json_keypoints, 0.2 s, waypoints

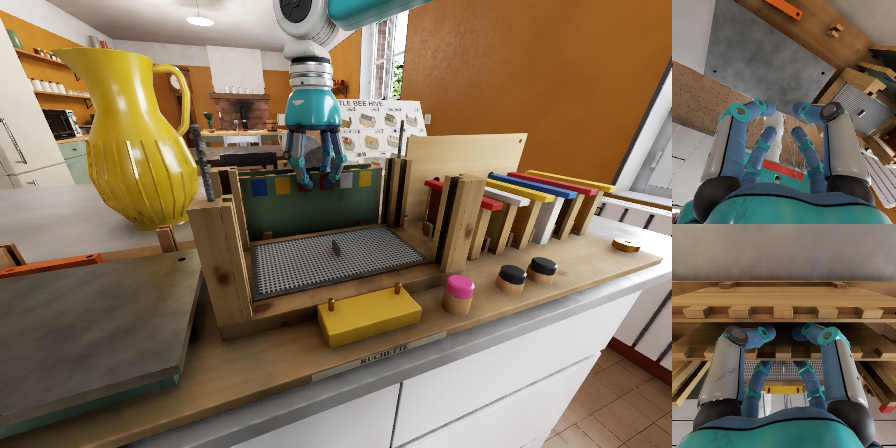R 546 -109 114, 0 0 -100, -68 -73 0, 30, tips 0 -22 123, 21 0 123, 0 22 123, -21 0 123. L 409 168 259, 1 0 -100, 97 -22 1, 30, tips 0 22 123, 22 0 123, 0 -22 123, -22 0 123. Base. Head -17 24. Camera 165 -27 208, 87 -27 -41, -30 -96 0
{"right": {"points": [545.6, -109.3, 234.1, 563.0, -91.2, 114.1, 529.0, -127.7, 114.0], "thumb": [0.0, -21.6, 123.1], "index": [21.3, 0.0, 123.1], "middle": [0.0, 21.7, 123.3], "ring": [-21.3, 0.0, 123.1]}, "left": {"points": [407.8, 167.2, 379.4, 433.3, 162.1, 259.6, 384.6, 173.3, 259.2], "thumb": [0.0, 21.9, 123.3], "index": [21.6, 0.0, 123.1], "middle": [0.0, -21.6, 123.1], "ring": [-21.5, 0.0, 122.7]}, "base": [0.0, 0.0, 0.000], "head": [-0.300, 0.419]}

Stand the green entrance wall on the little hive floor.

{"right": {"points": [545.6, -109.3, 234.3, 560.0, -94.4, 114.4, 532.1, -124.4, 114.3], "thumb": [0.0, -16.6, 123.1], "index": [16.3, 0.0, 123.1], "middle": [0.0, 16.7, 123.3], "ring": [-16.3, 0.0, 123.1]}, "left": {"points": [407.8, 167.2, 379.4, 433.4, 162.1, 259.6, 384.4, 173.3, 259.2], "thumb": [0.0, 22.4, 123.2], "index": [21.7, 0.0, 123.1], "middle": [0.0, -21.7, 123.1], "ring": [-21.6, 0.0, 122.7]}, "base": [-0.1, 0.0, 0.001], "head": [-0.298, 0.419]}
